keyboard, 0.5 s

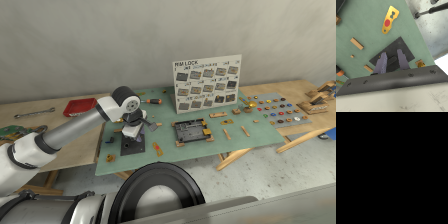R -124 458 246, 0 100 0, -25 0 -97, 30. Base. Head -10 50. Camera 550, 0 77 64, 100 0 0

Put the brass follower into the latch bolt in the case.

> a103 f2 s52 e14
